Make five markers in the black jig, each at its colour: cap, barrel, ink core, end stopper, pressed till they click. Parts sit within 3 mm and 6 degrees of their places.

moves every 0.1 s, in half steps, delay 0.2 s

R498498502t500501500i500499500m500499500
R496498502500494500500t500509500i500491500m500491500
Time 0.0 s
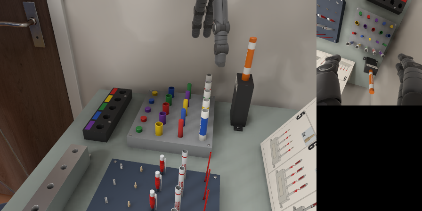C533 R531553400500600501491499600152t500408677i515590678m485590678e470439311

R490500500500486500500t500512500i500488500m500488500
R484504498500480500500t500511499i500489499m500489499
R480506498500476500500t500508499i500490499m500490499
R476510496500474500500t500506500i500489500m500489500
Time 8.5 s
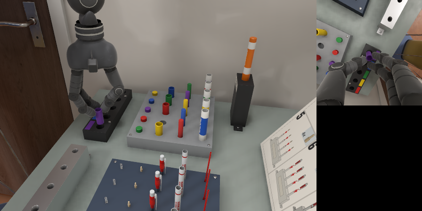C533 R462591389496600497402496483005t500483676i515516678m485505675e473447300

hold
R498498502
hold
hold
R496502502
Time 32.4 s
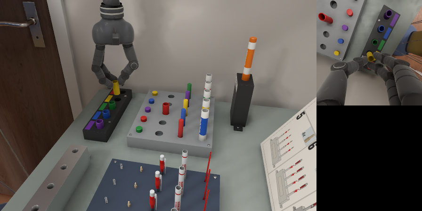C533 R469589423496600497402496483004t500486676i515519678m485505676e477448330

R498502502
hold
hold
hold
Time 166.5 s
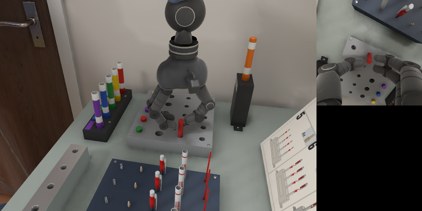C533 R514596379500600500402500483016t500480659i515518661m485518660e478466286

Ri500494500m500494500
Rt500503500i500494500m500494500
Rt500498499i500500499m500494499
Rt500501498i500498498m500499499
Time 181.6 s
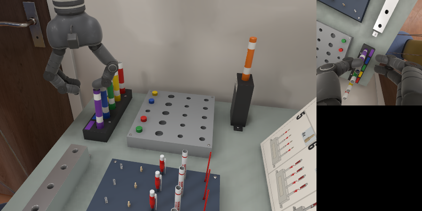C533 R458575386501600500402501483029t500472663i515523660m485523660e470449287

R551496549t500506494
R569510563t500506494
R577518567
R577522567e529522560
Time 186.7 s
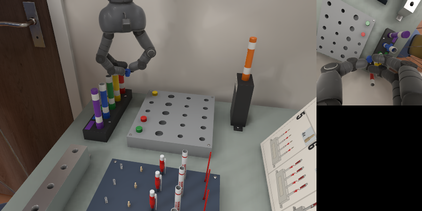C533 R478575408501600500402501483005t500484658i515516660m485507658e477451307

R448502473
R470516488
R486516496
R494510500
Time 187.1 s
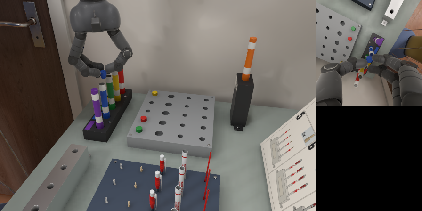C533 R465573401501600500402501483005t500484658i515516660m485507658e473448300

hold
hold
R498498502
hold
hold
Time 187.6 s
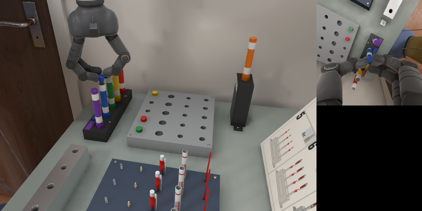C533 R464575400500600500402500483005t500484658i515516660m485507658e474449300

R498500504
R498504504
R498508504
R498510502
R498510502
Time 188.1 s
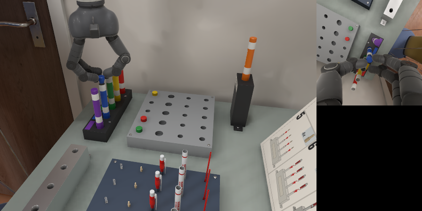C533 R464576401500600500402500483005t500484658i515516660m485507658e474450301

R498508500
R498504502
R498500502
hold
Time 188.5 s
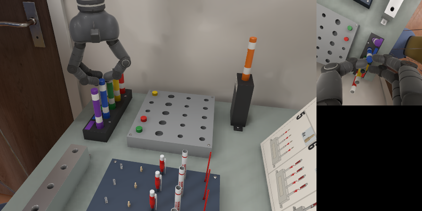C533 R464578401500600500402500483005t500484658i515516660m485507658e475451301

hold
Rt500502499i500497498
R498496502t500500499i500499500
Rt500498500i500502500m500502500
R498494502t500497500i500503500m500503500
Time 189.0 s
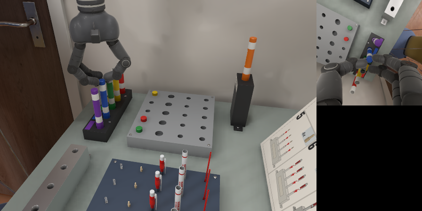C533 R464579401500600500402500483005t500484658i515516660m485507658e476452301

R496488500t500496500i500504500m500505500
R492480498t500493500i500507500m500512501
R484478494i500505499m500512501
R476482490m500510501
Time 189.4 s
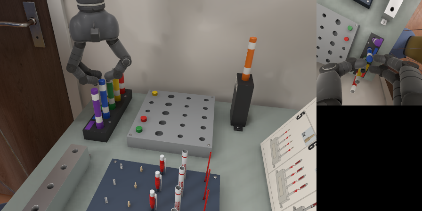C533 R464578401500600500402500483011t500481658i515519661m485510658e475451301

R476492488i500501500m500505501
R480502490e496498490
R488512494
R494516500
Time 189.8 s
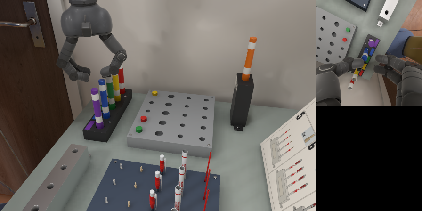C533 R460574398500600500402500483025t500475658i515523660m485522659e473449298

R500518502500498500500
R502518502
R502522502t500498503
R500522502t500497505
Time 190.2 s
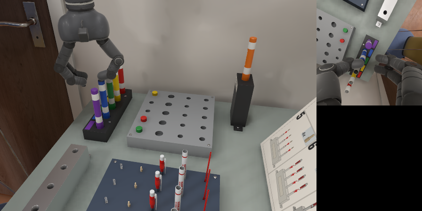C533 R459577397500600500402500482024t500477656i515524660m485523660e474450299

R498520502t500495507
Rt500494508
R496518500t500492509
Rt500491510
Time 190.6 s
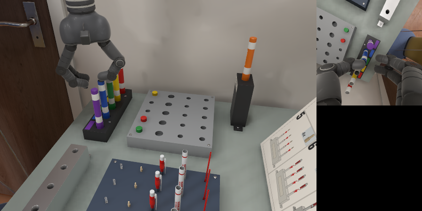C533 R460578398502600500402502482021t500479653i515524660m485523660e475451299

R496514500t500490511
R496498500t500490512
R498478500t500489512
R506470498
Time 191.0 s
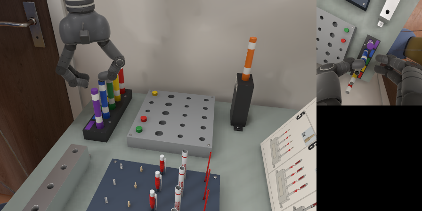C533 R460578398502600501402502482023t500478655i515524660m485523660e474451299

R520470492t500494505
R544486479t500503497e490498464
R568506465t500506494e495514456
R587520457t500506494e499528452
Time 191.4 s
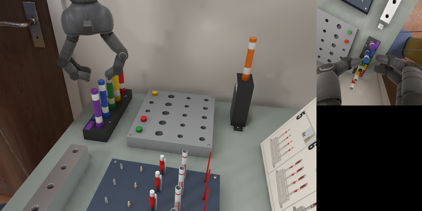C533 R463572396500600500402500482033t500468666i515524660m485523660e472448296

R589528457e503532458
R572532465t500502498
R550538477
R532556484
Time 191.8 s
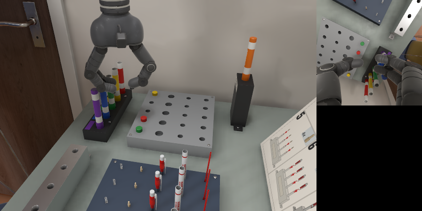C533 R481577387499600500402499482027t500474659i515524660m485523660e472452287

R520574490
R508586496e526552508
R502584500
R498566502
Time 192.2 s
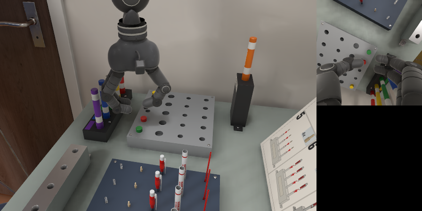C533 R488591384499600500402499482026t500475659i515524660m485523660e475461285

R498544502
R498520502
R498506502
hold
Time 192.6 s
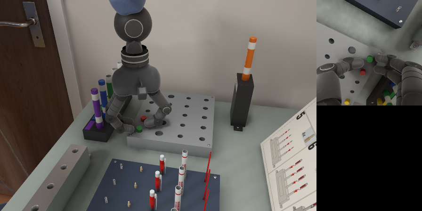C533 R488604384500600500402500482026t500475659i515524660m485523660e479470287

hold
hold
hold
hold
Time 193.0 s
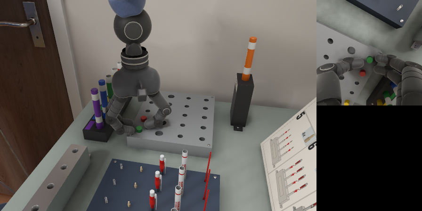C533 R488604384500600500402500482025t500475659i515524660m485523660e480470287

Rt500504500i500495500m500496500
hold
R496498502t500504500i500495500m500495500
Rt500503500i500495500m500495500
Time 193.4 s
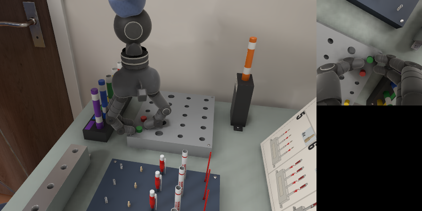C533 R488604384500600500402500482022t500477659i515521660m485521660e480470287

Rt500503500i500495500m500496500
Rt500503500i500495500m500495500
Rt500504500i500499500m500495500
Rt500499500i500501500
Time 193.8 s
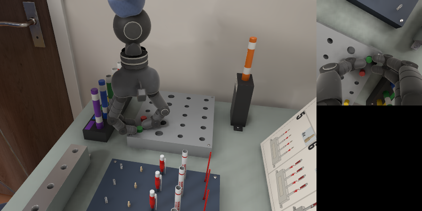C533 R488604384500600500402500482012t500481659i515516660m485516660e480470287

Rm500495501
hold
Rt500501500i500499500m500501500
Rt500504499i500497499m500500499
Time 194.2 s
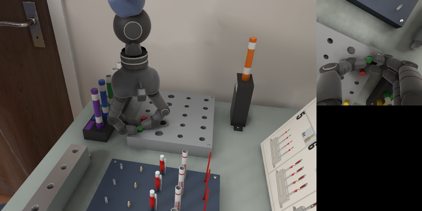C533 R488604384500600500402500482010t500481659i515516660m485510660e480470287

Rt500506498i500496498m500498498
Rt500506497i500495498
R498488502t500504498
R498472502t500504498m500498499
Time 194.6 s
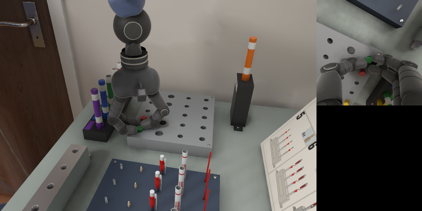C533 R488604384500600500402500482006t500483658i515516660m485509659e480470287

R498452502i500494498
R494434506e482460494
R490426512t500505498m500499500e480454500
R484428520e482454506
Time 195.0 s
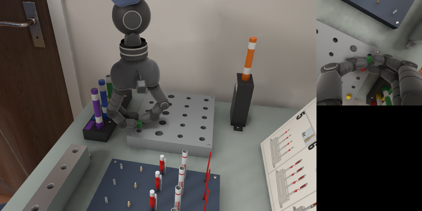C533 R488597384500600500402500482005t500484658i515516660m485507658e478467286

R478438528
R472442536
R465450544
R461458551
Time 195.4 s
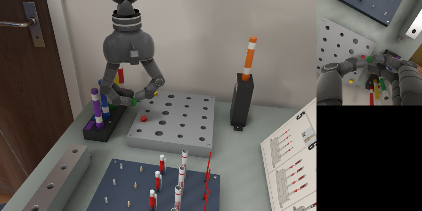C533 R484583388500600500402501482004t500484659i515516661m485506658e474457287

R453464561
R445466571e505478562
R445474571e505480564
R451486563e507490556
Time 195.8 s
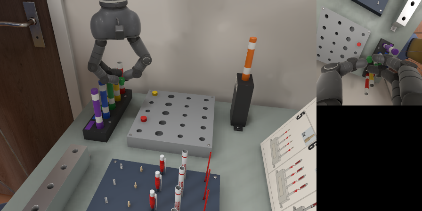C533 R476575399500600500402500482004t500484659i515516661m485506658e474452296

R463502546e509502544
R478514528
R490516512
R494510504
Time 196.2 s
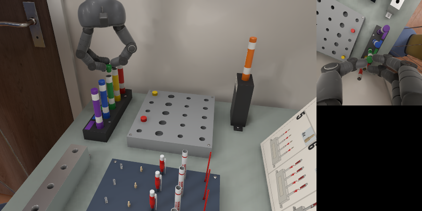C533 R467573411500600500402500482004t500484659i515516661m485506658e475448309

hold
R498498502500502500500
Ri500493497
hold
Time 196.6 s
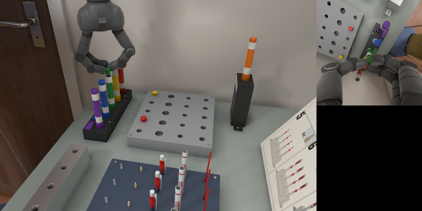C533 R466575412500600500402500482004t500484659i515516661m485506658e477450311

hold
R498502504
R498504504
R498508504
R498510502
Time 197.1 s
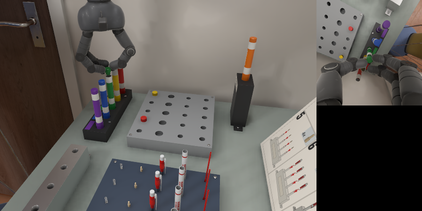C533 R466576412500600500402500483004t500484659i515516661m485506658e477450311

R498512502
R498508502
R498504502
hold
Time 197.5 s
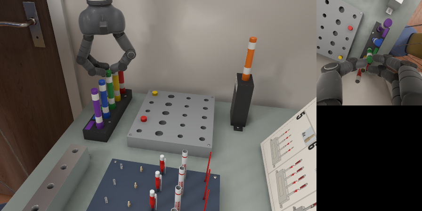C533 R466578412500600500402500483004t500484659i515516661m485506658e478452312

hold
hold
hold
hold
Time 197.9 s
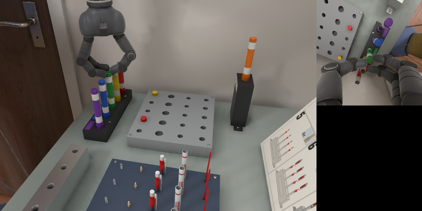C533 R466579412500600500402500483004t500484659i515516661m485506658e478452312

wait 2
R498498502t500503498i500494497
Rt500501499i500498499
Rt500499500i500501500m500501500
R498494500t500498500i500502500m500502500
R496486500t500497500i500503500m500504500
R492478498t500496500i500504500m500505500
R484478494t500492500i500508500m500514501
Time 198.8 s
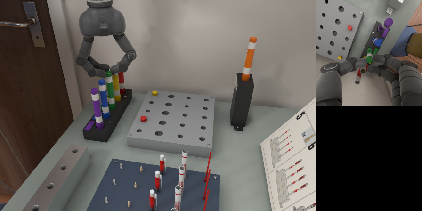C533 R466578412500600500402500483007t500483659i515517661m485507658e478452312

R476484490t500494500i500505500m500513502
R476494488m500510502
R478502490i500500499m500505501
R488508496
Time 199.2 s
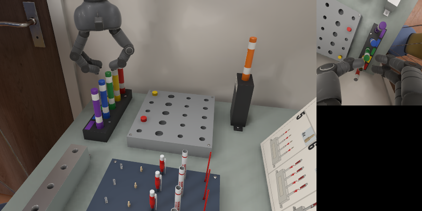C533 R464575410500600500402500483023t500475659i515523661m485518659e476450310

R494514500
R500518502e506512502
R502520502e506512502
R502522502t500499502
